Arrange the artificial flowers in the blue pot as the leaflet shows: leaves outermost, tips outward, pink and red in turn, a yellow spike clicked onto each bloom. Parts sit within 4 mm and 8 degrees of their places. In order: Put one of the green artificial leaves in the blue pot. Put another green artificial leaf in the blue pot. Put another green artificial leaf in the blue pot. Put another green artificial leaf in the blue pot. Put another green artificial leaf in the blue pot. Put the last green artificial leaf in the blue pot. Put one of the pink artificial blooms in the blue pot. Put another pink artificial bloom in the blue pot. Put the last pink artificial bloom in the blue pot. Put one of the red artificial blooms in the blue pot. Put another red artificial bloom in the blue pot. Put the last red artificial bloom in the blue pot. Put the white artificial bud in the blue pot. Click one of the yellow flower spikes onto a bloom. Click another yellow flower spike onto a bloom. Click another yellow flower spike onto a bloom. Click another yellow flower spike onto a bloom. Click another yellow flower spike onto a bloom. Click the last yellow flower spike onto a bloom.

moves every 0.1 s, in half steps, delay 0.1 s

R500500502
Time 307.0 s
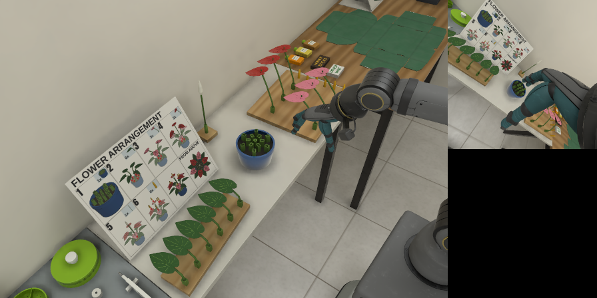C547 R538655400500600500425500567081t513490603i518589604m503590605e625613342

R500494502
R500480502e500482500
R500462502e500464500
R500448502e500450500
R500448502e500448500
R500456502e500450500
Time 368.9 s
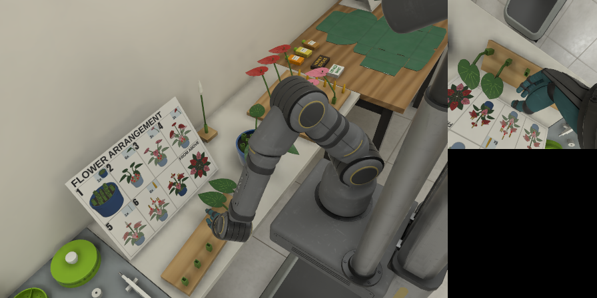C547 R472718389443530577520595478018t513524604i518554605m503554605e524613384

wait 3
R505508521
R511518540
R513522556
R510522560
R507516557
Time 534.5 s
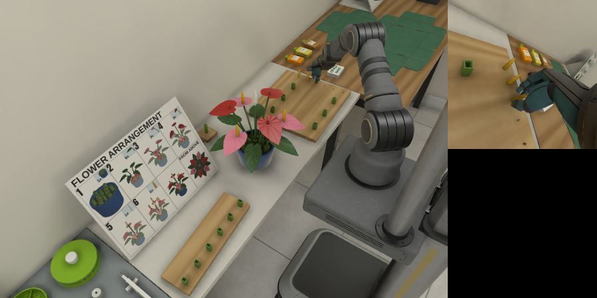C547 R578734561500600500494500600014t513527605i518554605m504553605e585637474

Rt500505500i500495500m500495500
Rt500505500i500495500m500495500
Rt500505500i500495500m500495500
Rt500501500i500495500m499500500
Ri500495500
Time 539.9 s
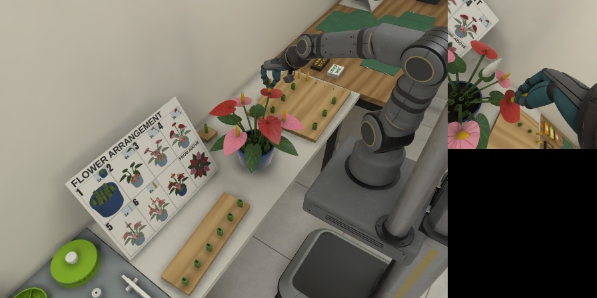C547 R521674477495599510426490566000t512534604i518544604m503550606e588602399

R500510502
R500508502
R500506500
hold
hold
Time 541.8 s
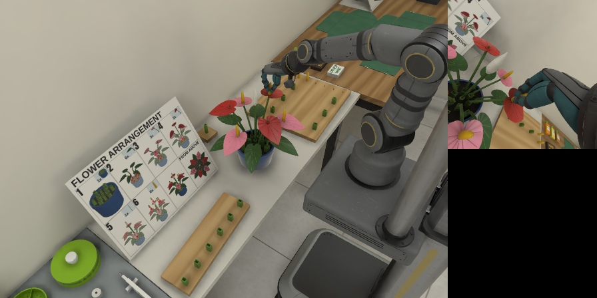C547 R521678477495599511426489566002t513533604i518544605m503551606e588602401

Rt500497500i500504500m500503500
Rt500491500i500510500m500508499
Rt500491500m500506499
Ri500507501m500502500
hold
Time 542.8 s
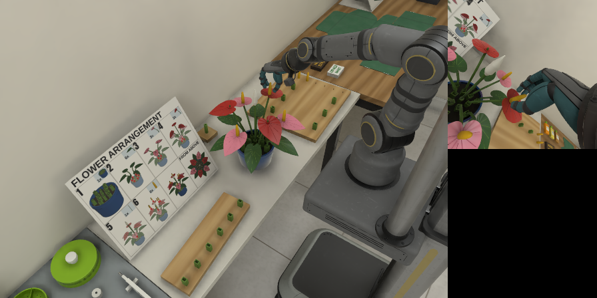C547 R521675477495599511426489566022t512522604i518557605m503557606e589602398

R501464510498502502500
R503476521496504501500
R506488533494508503500
R512504548489514505500
R518520565485520508500
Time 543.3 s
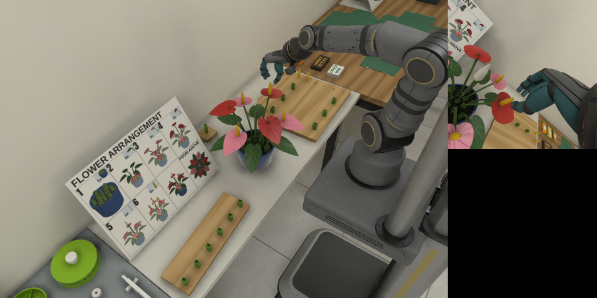C547 R522669480494599509427490568022t512522604i518557605m503557606e588602399

R525538584481526510500
R535554603478534511500
R541564616479540509500
R549570621479542507500
R555572622481544504500
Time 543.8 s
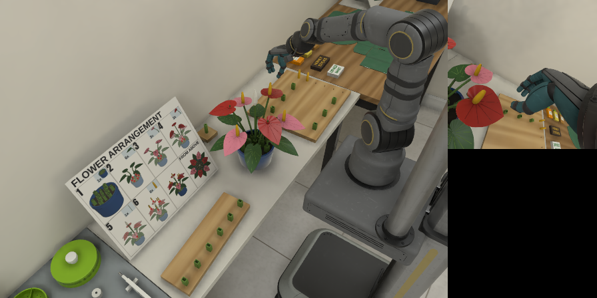C547 R528678500487599495446497584022t512522604i518557605m503557606e584601422

R559572621486544500500
R561572619490546497500
R564572617493544495500
R566572617495544493500
R568572616499542490500
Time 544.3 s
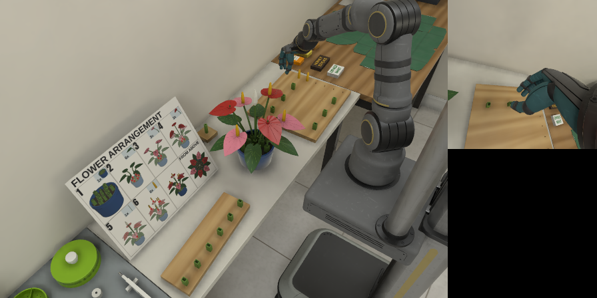C547 R541694525485598489476507597022t512522604i518557605m503557606e581608445

R570570614502540488500
R571568610504538484500
R573568606506536485500
R572566602508532483500
R567562591510528485500
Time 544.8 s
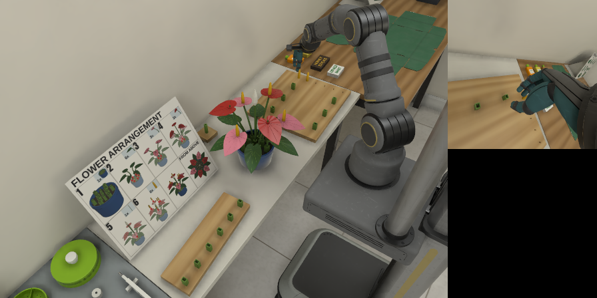C547 R557709549491599493505508600022t512522604i518557605m503557606e573622462

R557556578510522487500
R541542556509514491500
R522524531
hold
hold
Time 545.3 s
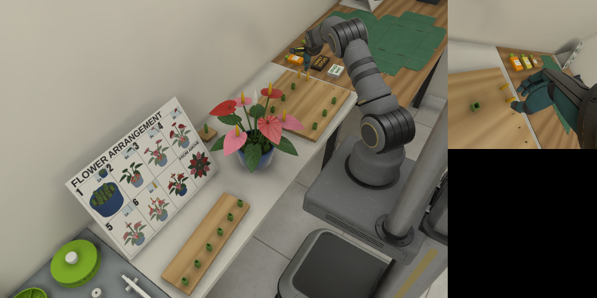C547 R567719563498600498518502598022t512522604i518557605m503557606e570633469

hold
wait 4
R498498498
hold
hold
hold
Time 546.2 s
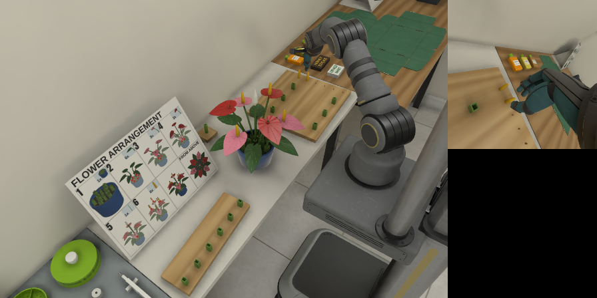C547 R567719562498600499518501598022t512522604i518557605m503557606e570633469

R509516511500504498500
R517534522502504496500
R519556525502504496500
R514566520
R507564511
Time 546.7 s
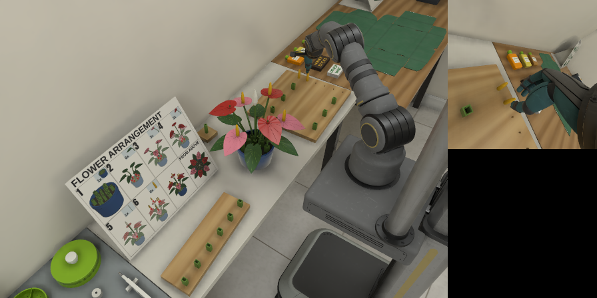C547 R569725566500600500520500598022t512522604i518557605m503557606e569638471

R503554504
R502534502
hold
R500504500
hold
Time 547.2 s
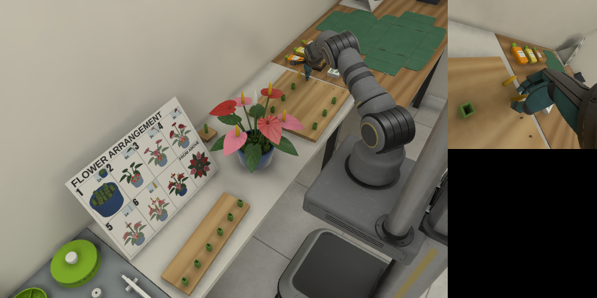C547 R570734567500600500520500598022t512522604i518557605m503557606e569645474

hold
Rt500505500i500495500m500494500
hold
Rt500505500i500495500m500494500
Rt500504500i500494500m500494500
Rt500504500i500495500m500494500
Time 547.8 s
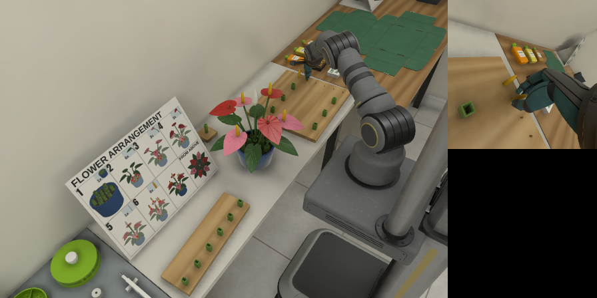C547 R570734567500600500520500598012t513527604i518552605m503551606e569645474

Rt500504500i500494500m501494500
Rt500504500i500494500m501494499
Rt500501500i500495500m500498499
Rt500505498i500497498m500498498
Rt501510496i499496497m500497498
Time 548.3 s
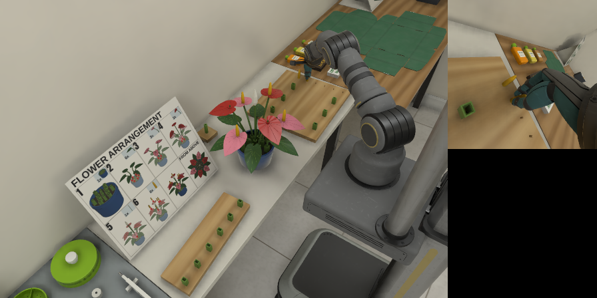C547 R570734567500600500520500598004t513529605i518545606m503545606e569645474

R500488500t501508497i499499498m500498499
R500466500t500506498
R500436500i500497499m500497499
R500408500
R495384489
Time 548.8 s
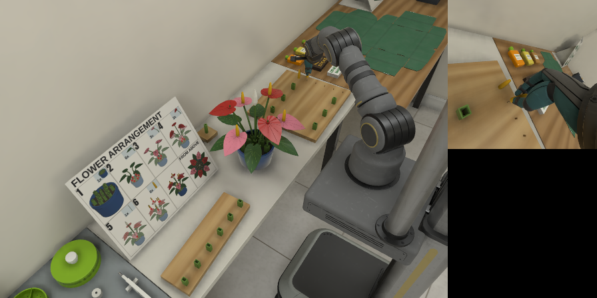C547 R570727567500600500520500598003t513531604i518546605m503546606e569642473

R489368472500500498500
R479366447499498496500
R468372421499498494500t500506498i500496498m501496498
R458384400499498492500i499495498e487402397
R452394385499498492500t500507498
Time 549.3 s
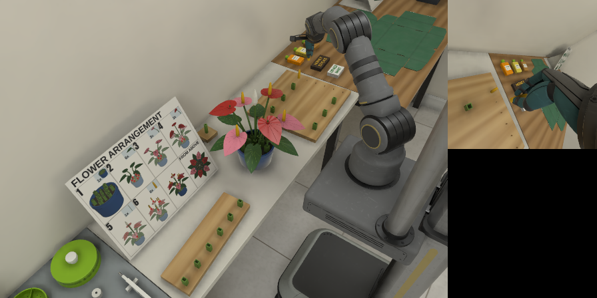C547 R566700557502600501519499598002t513531604i518546605m503546606e569624461

R449406377497498492500
R448418372497496492500i500496499
R444428368499498492500
R443436366499498494500
R441444363499500494500
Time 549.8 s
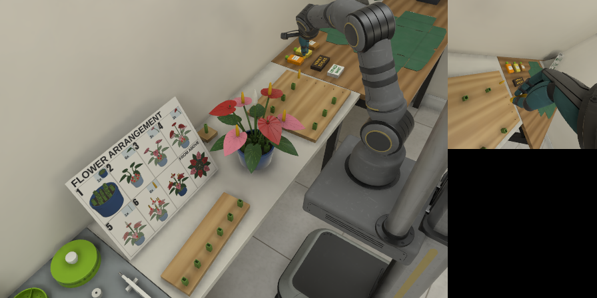C547 R555681530508600502517497599002t513531604i518546605m504546606e570607436

R439450361
R436456359
R434460356500500498500
R434466356
R432472356500502500500
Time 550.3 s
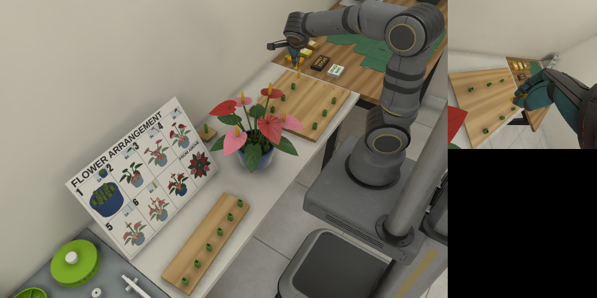C547 R540671497510600502516496599002t513531604i518546605m504546606e589600419

R430482356500502500500
R430494354500502502500
R428506356502502502500
R430514358501504504500
R432520368499504504500
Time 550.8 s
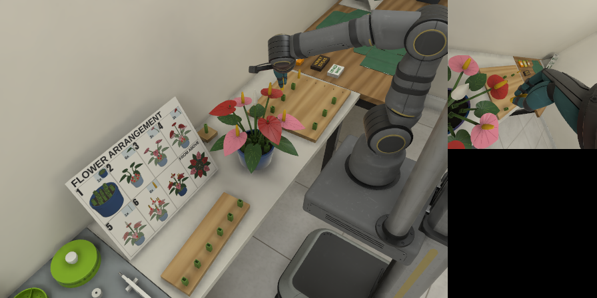C547 R526669466508600504518495598002t513531604i518546605m504546606e592600417

R440522383499504504500
R453522407
R466520435
R477516461t500506498i500497499
Rt499505499i500498499
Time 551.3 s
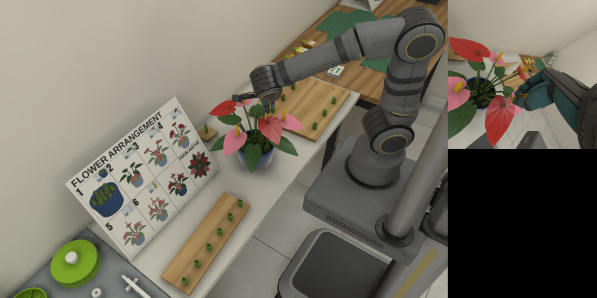C547 R516674447506600504520495598002t513531604i518546605m504546606e584600415

R495504493
hold
Rt500505498
R500500502500500502500
hold
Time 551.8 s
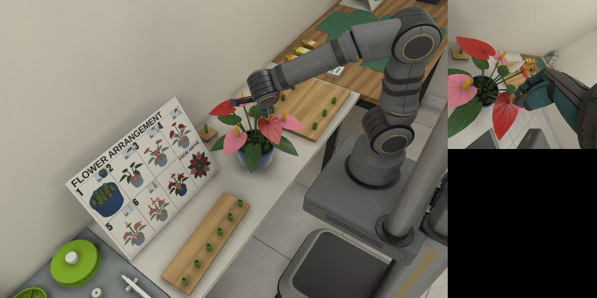C547 R515674446506600504520495598003t513530604i518546605m504546606e583600415

hold
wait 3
R501500504
hold
hold
hold
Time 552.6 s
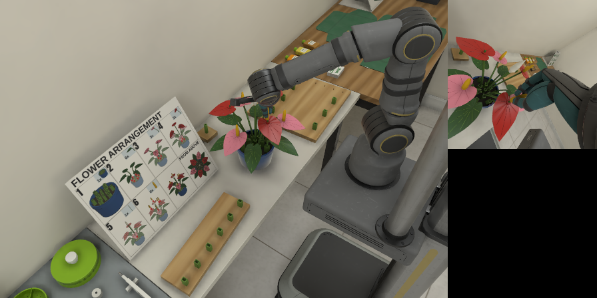C547 R515674446505600504520495598003t513530604i518546605m504546606e583600415

hold
R504500501502500502500
R506502501501500506500
R506504501
R504506501
R502510502
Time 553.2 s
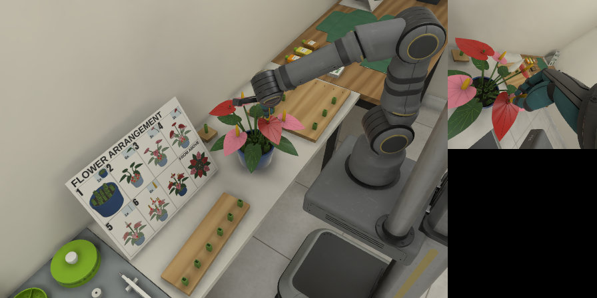C547 R516675446503600504520495598003t513530604i518546605m504546606e585600415

R500510502
hold
R500504502
hold
hold
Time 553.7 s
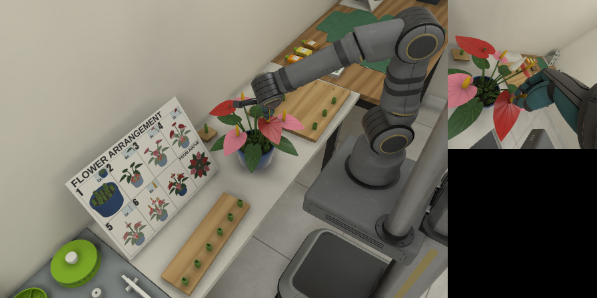C547 R516676446503600504520495598003t513530604i518546605m504546606e585600415

hold
R500502502
R500506502
R500508502
R500508502
hold
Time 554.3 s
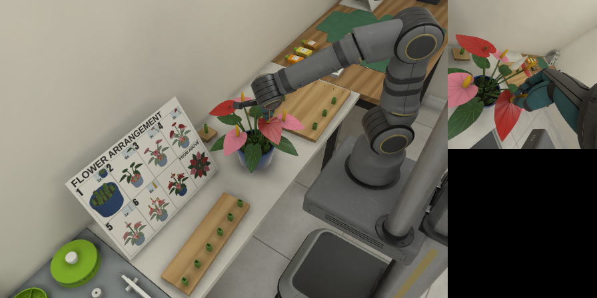C547 R516678446503600504520495598003t513530604i518546605m504546606e584600415

hold
Rt500506498
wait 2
R498502502500500498500t500505499
R494502501
R492502499501500496500
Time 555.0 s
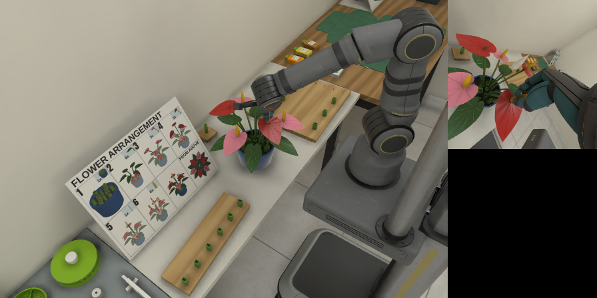C547 R516678446504600505520495598003t513530604i518545605m504545606e583600415

R492502499502500496500t501507498
Rt501508498i499497499m500496498
hold
hold
Rt500506498i500498499m500497498
Rt500502500i500499500m500499500
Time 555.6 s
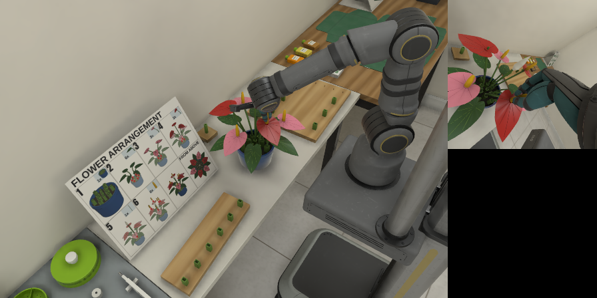C547 R515678446505600506520493598004t513530605i518546605m503546606e582600415

Rt500499500i500501500m500501500
Rt500498500i500501500m500501500
Rt500498500i500502500m500502500
Rt500498500i500503500m500503500
Rt500494500i500507500m500508500
Rt500493500i500508500m500509500
Rt500495500i500507500
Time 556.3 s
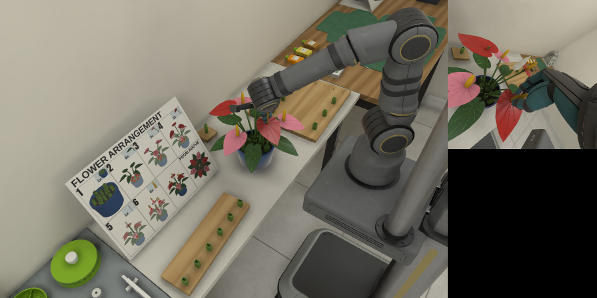C547 R515678446505600506520493598016t513524605i518553605m503554605e582601415

hold
hold
hold
R500496502
R500476502
R498454500
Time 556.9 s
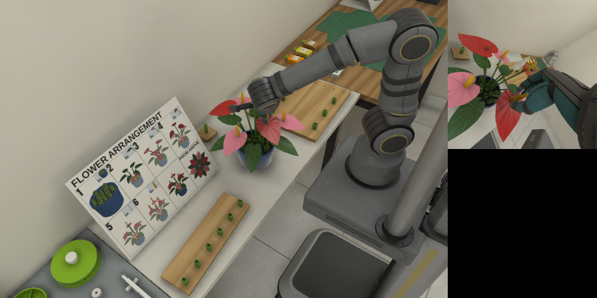C547 R515677446505600506520493598022t513522605i518557605m503557606e582600415

R498434500
R500428502
R504432513
R508442529498502500500
R517462557498504500500
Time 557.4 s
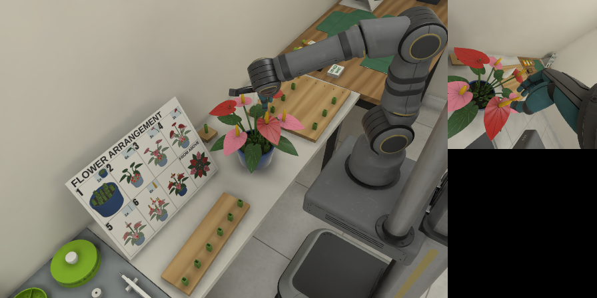C547 R515663447505600505520494598022t513522605i518557605m503557606e587600415

R525480584498506500500
R534502609500506500500
R542516628500506502500
R545530637500508502500
R546538641500508502500
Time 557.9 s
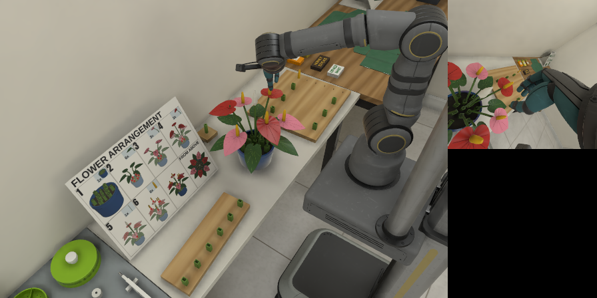C547 R523663470505600504525495597022t513522605i518557605m503557606e589600417

R547544639500508502500
R549548637500508502500
R549550637500506502500
R549552635500506502500
R549556635500508502500
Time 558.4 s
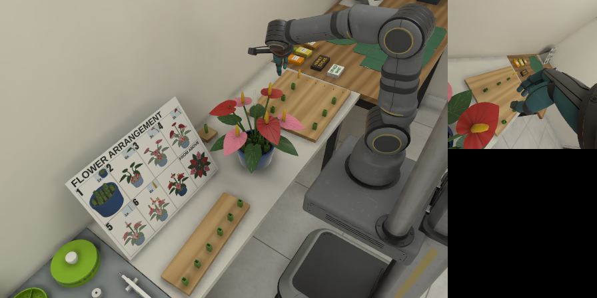C547 R532672496504600502530497595022t513522605i518557605m503557606e582601420

R549558635499508504500
R549560635502508502500
R549562633502508502500
R550564631502508502500
R550568631499506504500
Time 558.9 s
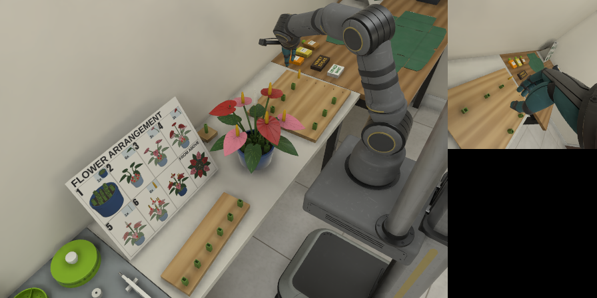C547 R542685524503600501536498593022t513522605i518557605m503557606e568606432

R550570629499506504500
R550574627502506502500
R549576623502508502500
R547580619502508502500
R544582611
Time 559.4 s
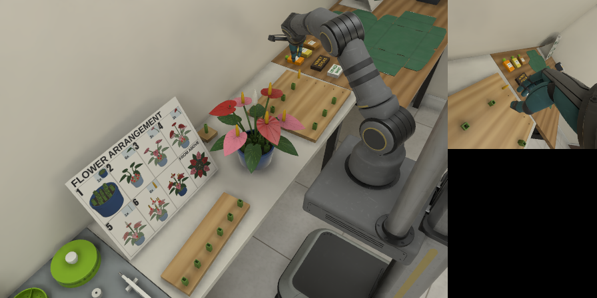C547 R553700552502600500541499591022t513522605i518557605m503557606e561620454

R540582600500506502500
R534578583
R526570564501504504500
R515550538
hold
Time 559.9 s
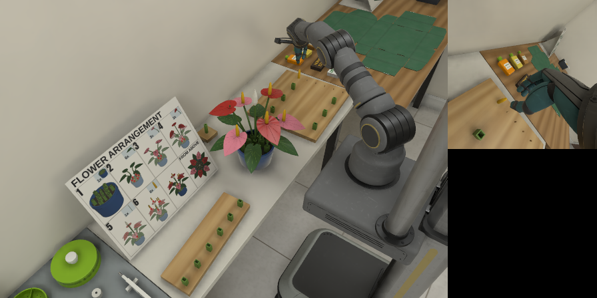C547 R561717571500600500544500590022t513522605i518557605m503557606e565645473

hold
hold
R498500500500500500500
hold
hold
R501520504
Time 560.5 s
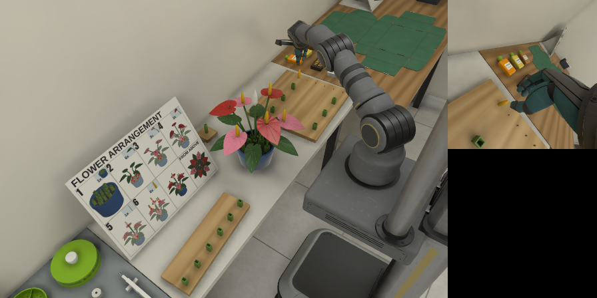C547 R561718572500600500545500590022t513522605i518557605m503557606e566646473

R503542508
R503566508
R501572506
R502568502
R502554500
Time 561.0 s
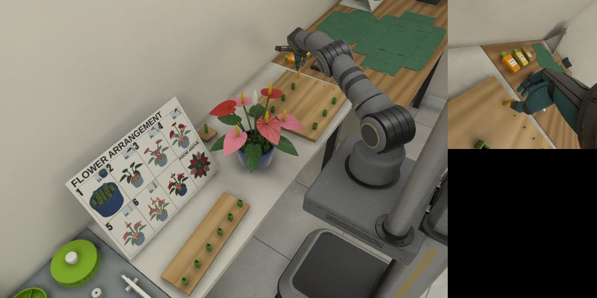C547 R561728573500600500545500590022t513522605i518557605m503557606e566655476

R502534500
R500514500
hold
hold
hold
hold
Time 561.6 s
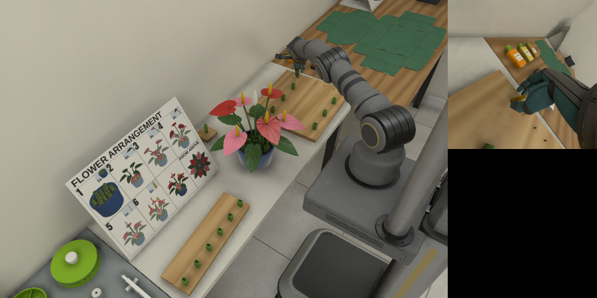C547 R562734573500600500545500590022t513522605i518557605m503557606e566658476

hold
R500500498
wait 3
Rt500504500i500498501m500496500
Rt500506500i500496501m500494500
Ri500495500m500494500
Rt500505500i500493500m500494500
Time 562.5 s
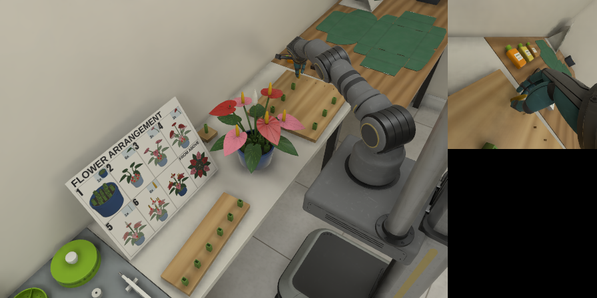C547 R562734573500600500545500590015t513526605i518554606m503553606e566658476

Rt499505500i500493500m500494500
Rt499505500i500493500m500494500
Rt500505500i500492499m500494499
Rt500503499i500497499m501498499
Rt501507497i499496498m501498498
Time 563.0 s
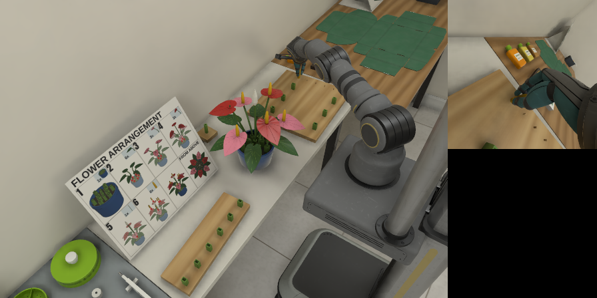C547 R562734573500600500545500590004t513530605i518546606m503546606e566658476

Rt501510496m501498498
R500496498t500506498i500498499
R500476498
R498454498
R489434493500498500500
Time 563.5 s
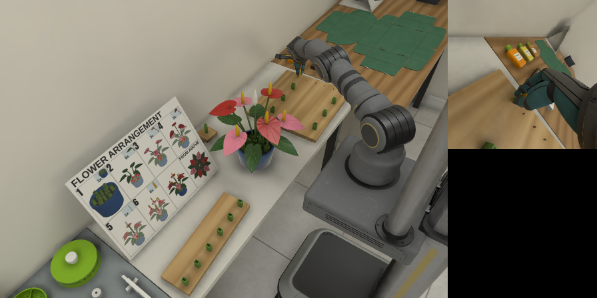C547 R562733572500600500545500590002t513531604i518545605m504547606e566657476

R476426485500494498500
R450422467499486496500
R426418450499478494500
R406418433497472494500
R395418424497470494500i499497499m500496498
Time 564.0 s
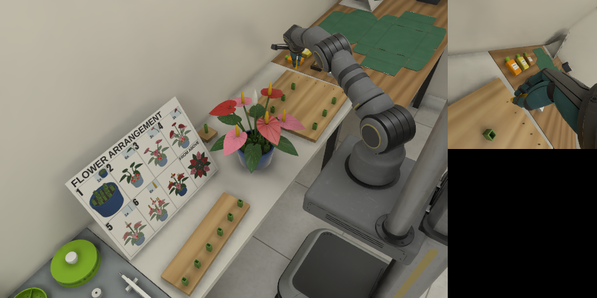C547 R553716567502600500536499593002t513531604i518545605m504547606e560639468

R392420415497468494500t500506498
R393422410499468496500t500507497i499496498
R396426402499468496500
R401428394497470496500t500508497m500495498
R405432389497470496500t500508498
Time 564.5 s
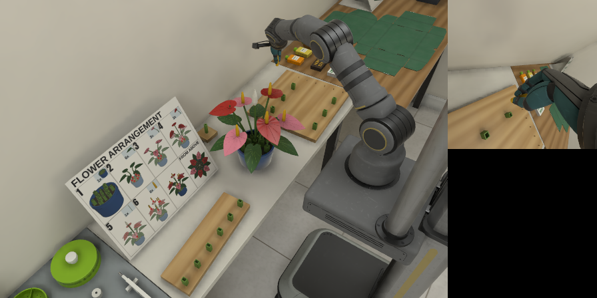C547 R530699548506600501513499599002t513531604i518545605m503547605e556623452

R408434385498472498500
R412438382498472498500
R415440378498474498500
R420444373498476500500
R422446371500476500500
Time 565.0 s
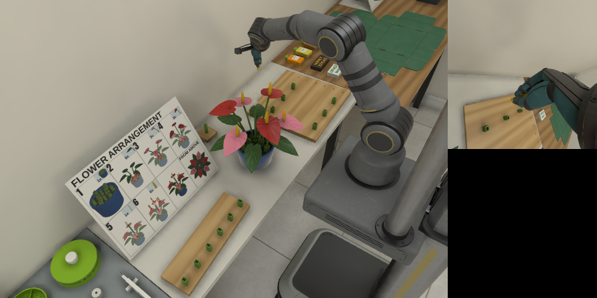C547 R513687525508600501494499600002t513532604i518545605m503547605e557613439

R429450366500478500500
R433454362500480502500
R442462357500482502500
R448468356502482502500
R458474359502484502500
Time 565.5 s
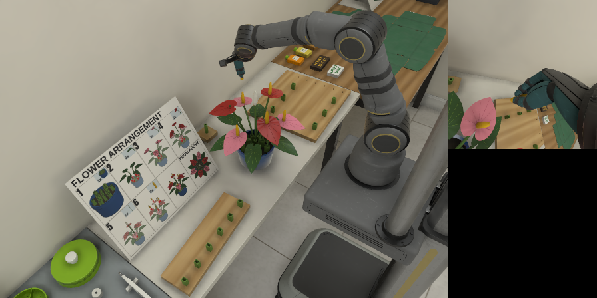C547 R496676493506600504477498597002t513532604i518545605m503547605e565605424

R465478366501488504500
R472484388501490504500
R479492413
R483504443500496500500t499506498i500497500
R488514468t499505498i500498500m501496498
